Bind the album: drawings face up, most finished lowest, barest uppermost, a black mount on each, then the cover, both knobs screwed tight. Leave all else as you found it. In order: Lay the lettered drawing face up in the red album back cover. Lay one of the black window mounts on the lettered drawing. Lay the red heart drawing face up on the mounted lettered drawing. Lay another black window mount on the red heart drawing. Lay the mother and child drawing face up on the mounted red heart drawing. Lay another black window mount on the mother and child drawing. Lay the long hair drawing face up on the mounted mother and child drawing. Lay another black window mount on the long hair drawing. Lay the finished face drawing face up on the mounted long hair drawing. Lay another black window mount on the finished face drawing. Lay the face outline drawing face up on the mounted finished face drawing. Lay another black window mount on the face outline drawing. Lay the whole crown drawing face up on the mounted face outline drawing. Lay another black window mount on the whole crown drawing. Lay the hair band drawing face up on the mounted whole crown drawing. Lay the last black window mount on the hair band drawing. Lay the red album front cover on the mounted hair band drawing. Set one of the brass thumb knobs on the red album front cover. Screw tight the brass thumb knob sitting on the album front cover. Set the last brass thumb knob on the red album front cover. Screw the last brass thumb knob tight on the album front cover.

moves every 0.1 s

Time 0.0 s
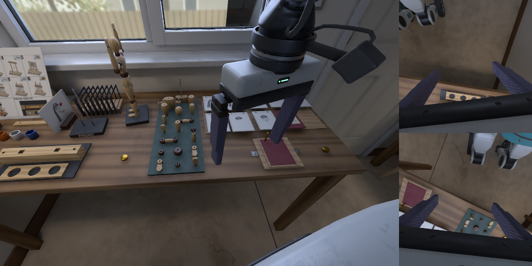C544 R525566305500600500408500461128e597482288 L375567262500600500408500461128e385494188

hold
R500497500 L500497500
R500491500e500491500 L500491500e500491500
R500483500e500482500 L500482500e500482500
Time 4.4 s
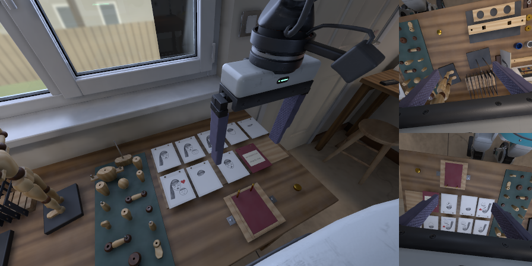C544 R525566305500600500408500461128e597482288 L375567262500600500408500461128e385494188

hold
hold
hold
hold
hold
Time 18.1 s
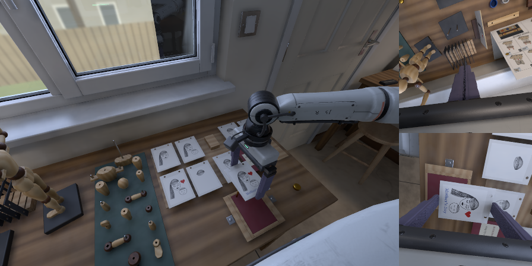C544 R540622317504600491459510591123e608542308 L345553282489597521403494478002e371525205

R520500452496500499500 L537450499506521506500
R514503466 L542455501506524507500
R508505480 L547461502506526507500
R504506490 L550467504507527506500e502490494
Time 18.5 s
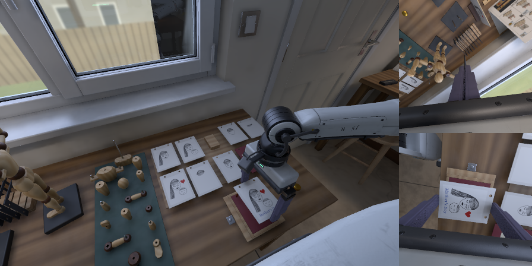C544 R545624304505599489459512590123e615542302 L364534282488593535402483513002e372521203

R501504496 L552472505507527506500
R500502500 L554479506507528506500
L555485507507528506500
L557492508507528506500
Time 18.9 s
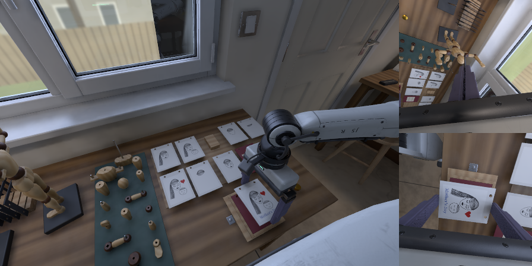C544 R545625304505599488459513590123e615543302 L387525285496588548418470548002e373518202

L559498510507528506500
L560507512507527506500
L559516513507527505500e499504502
L556526513507525505500
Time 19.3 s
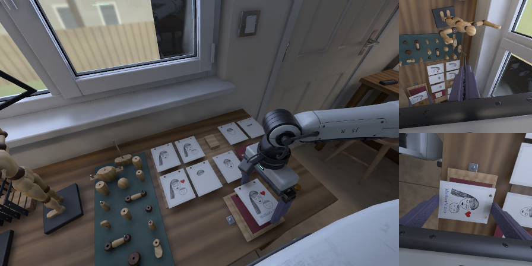C544 R545625304505599488459513590123e615543302 L413529290508583556447456572002e372519204

L552534513507523505500
L547545513506520504500
L542552513505518503500
L535555512505516503500
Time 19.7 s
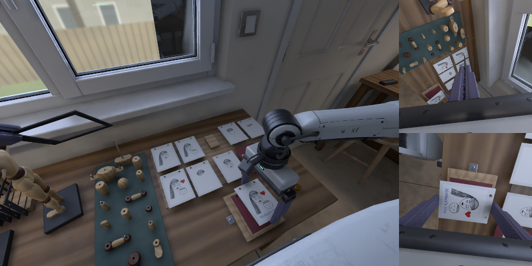C544 R545625304505599488459513590123e615543302 L431546294517579559470448580002e371525206

L529553511504514503500e497517503
L520542508503510502500
L512528505502506501500
L505514502501503500500
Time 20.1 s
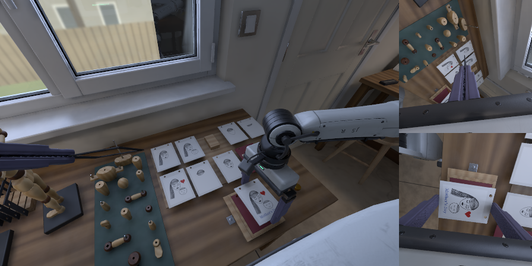C544 R545625304505599488459513590123e615543302 L440564298524577559485443581002e371531208

L502505501
hold
hold
R499502500 L499500500
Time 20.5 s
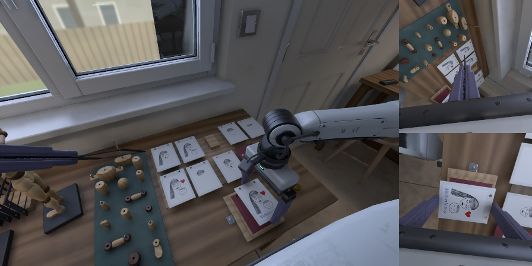C544 R545625304505599488459513590123e615543302 L441565298525577559486443581002e371531208

R499504500
R499507500
R499508500
R500507500
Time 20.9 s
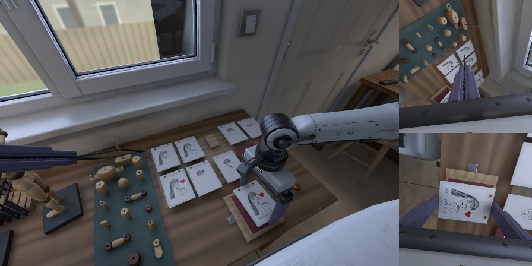C544 R545628304505599488459513590123e614544303 L440565298525577559485443581002e371531208

R500504500
R500502499
R501502499
R501502499
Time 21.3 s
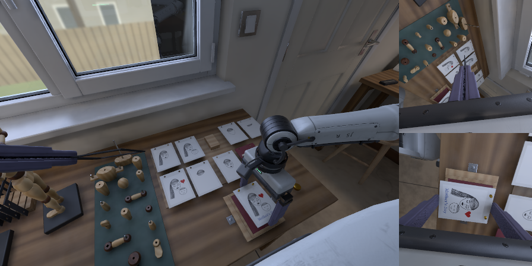C544 R545629304505599489459512590123e614544302 L440565298525577559485443581002e371531208

hold
hold
R500500500499500499500
hold
R500503500501500500500
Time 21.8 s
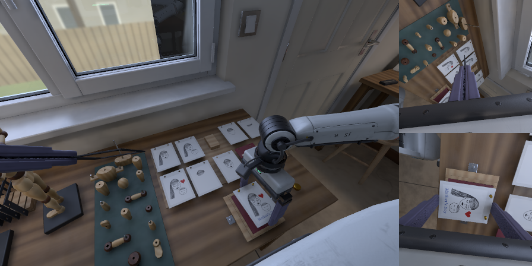C544 R545629304506599488459514590123e614544303 L440565298525577559485443581002e371531208

R500508500503500501500
R500516500505500503500
R500523500507500504500
R500521500507500503500
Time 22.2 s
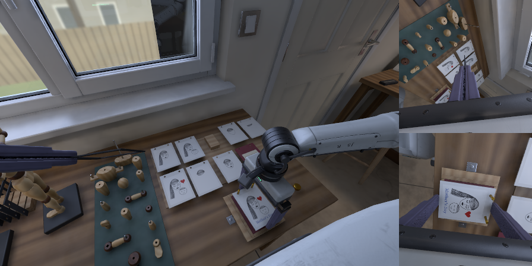C544 R545634304503600493459507591123e615546301 L440565298525577559485443581002e371531208

R500513500505500502500
R500507500502500501510
hold
hold
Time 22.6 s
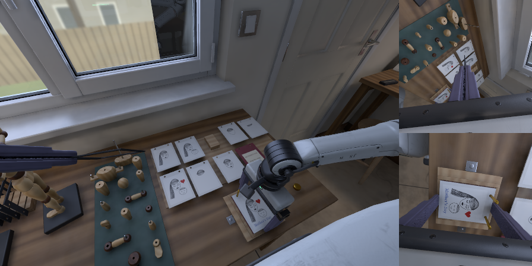C544 R545639304500600500459500591123e616547300 L440565298525577559485443581002e371531208

hold
hold
hold
R500496500 L503502501501501500500
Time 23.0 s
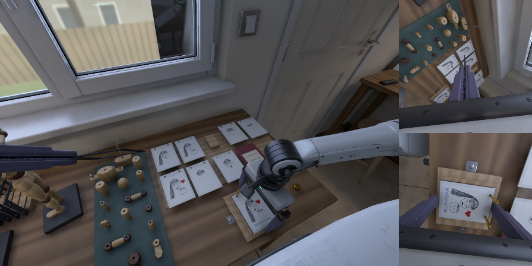C544 R545639304500600499459501591128e616547300 L440565298525577559486442581002e371531208

R500489500 L508505502501504500500
R497473501499499502500 L520510504503510501500
R491452502497498506500 L535517507506518502500
R482441502494497512500 L546522508507523502500
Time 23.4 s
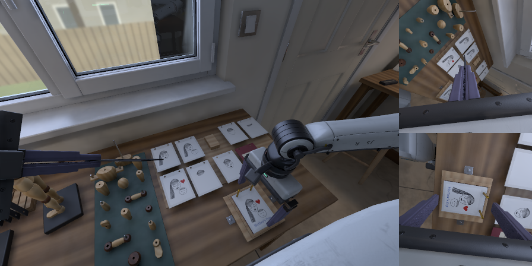C544 R542624304494600496457501590128e619543297 L452571300535574558503438578002e371534213

R472442503489495518500 L551524509508525502500
R465448504486493522500 L552524510508525503500e510514537
R462453505486492525500 L553524510508526503500e514513540
R463458504487493525500 L555523509508526502500e517515541
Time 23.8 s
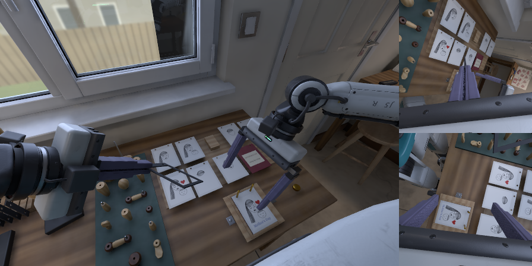C544 R528603306464590476448502585128e622539294 L475582304553570549534430563002e375541229

R463463502487494523500 L555523509508525502500e521517542
R466472499489495518500e491500512 L550520508507522502500e523514539
R472486495493496512500e491499512 L542516507506519501500
R481496494497498507500 L530511504504513501500
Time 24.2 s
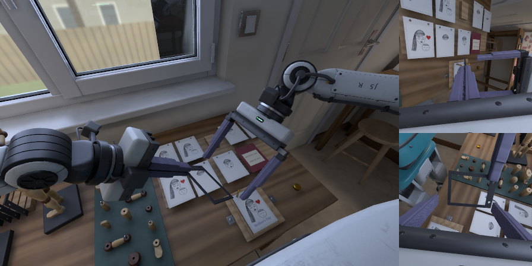C544 R514592305447575461441500581128e618539298 L495590308565567537552426543002e385546245

R490500496 L516507502502507501500
R496501497 L507503501501503500500
hold
hold
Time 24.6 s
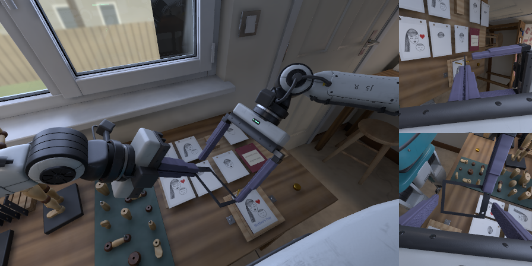C544 R513592304446574461441500581128e617539299 L498591308566567535554426540002e388548249

hold
hold
R496506497499500500500
R493511495
R493511495499500500500
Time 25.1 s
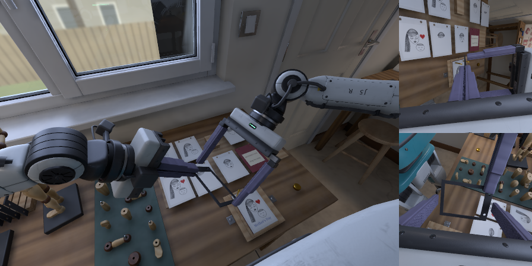C544 R511595302446574460441501581128e616540300 L498591308566567535554426540002e388548249

R495507496500500500492
R497504497
hold
hold
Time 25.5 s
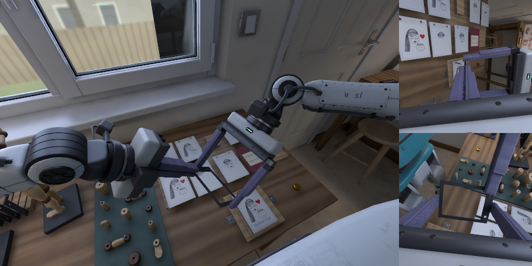C544 R509597302446574460441501581123e616540301 L498591308566567535554426540002e387548249

L500500500501500500528
hold
R500500500499500500496
hold
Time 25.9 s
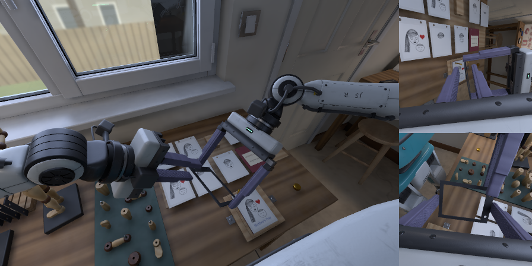C544 R510597302446574460441501581123e616540301 L498591308566567535554426539030e387548249

R502501501500500500500 L499499500
R510509503502501497500 L494495498
R521519506503502492500 L487489495499498500500
R533528506506503484500 L470482492497491499500
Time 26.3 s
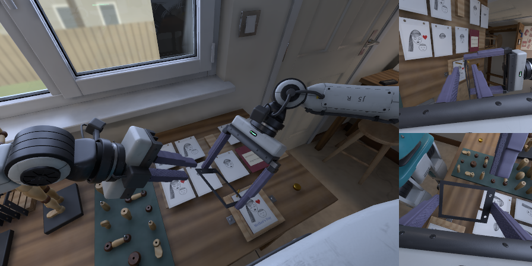C544 R516603303451579463443504582123e617541299 L494587307565567536553426542030e385546246

R542533504509505476500 L454477491495484498500
R545532501511505472500 L447477491493478498500
R545530501511505471500 L447479492492475498500e480483458
R541527501510505474500 L447480493492474497500e484481458
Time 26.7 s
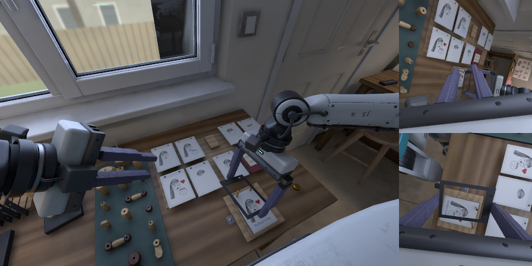C544 R535617304485597480453511587123e618541299 L471578303553569550532430563030e375541229

R535523501509504478500 L448480493491473497500
R525518500506503484500 L449480493491473497500
R515514500504502490500 L451479494492474498500
R507509500 L456481494492476498500
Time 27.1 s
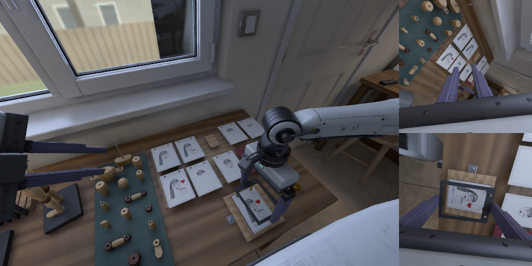C544 R544623304504599488459513590123e615542302 L452570300536573558505437577030e371534212

R502505500 L464484495493479498500
L476489497496486499500
R500501500 L488495499498493500500
L495498500
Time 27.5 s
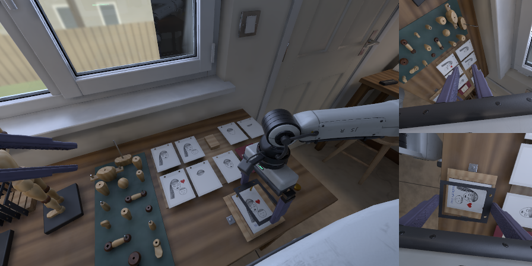C544 R545625304505599488459513590123e615542302 L440565298525576560485442580030e371531208

hold
hold
R500500500500500499500
hold
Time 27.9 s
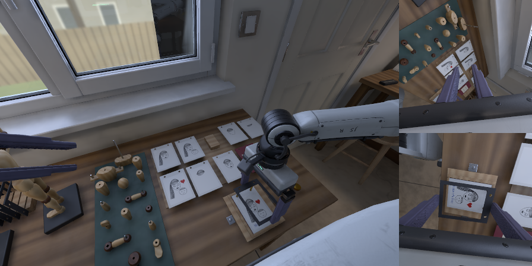C544 R545625304506599488459513590123e614542302 L440565298524576560486442580030e371531208

R500500500500500500500
hold
R500501500
R500503501
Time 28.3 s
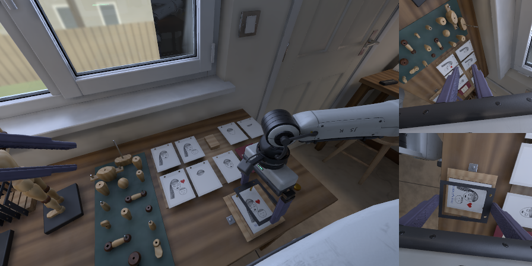C544 R545625304505599488459513590123e614542302 L440565298524576560486442580030e371531208

R500507501
R500509500
R500506500
R500503500
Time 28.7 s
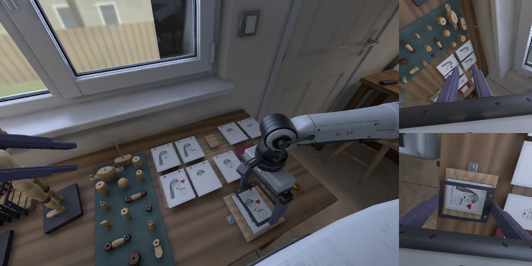C544 R545628304505599488459513590123e614543303 L440565298524576560486442580030e371531208

R500503499
R500503499
hold
hold
hold
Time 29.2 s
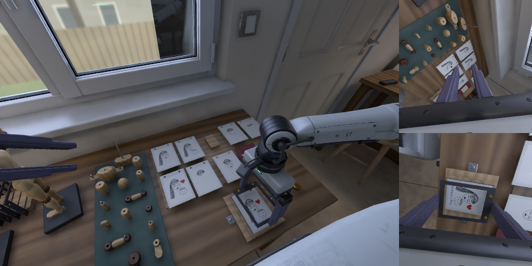C544 R545629304505599488459513590123e614544303 L440565298525576560486442580030e371531208

R501506500502500501500
R501512500504500502500
R500519500506500503500
R500522500507500503500
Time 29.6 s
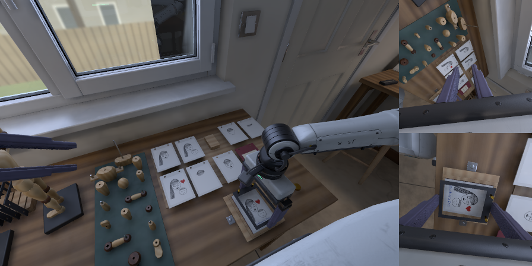C544 R545632304504600492459508591123e615545301 L440565298525576560486442580030e371531208

R500517501506500503500e502501497
R499509500504500502510
R499504500
hold
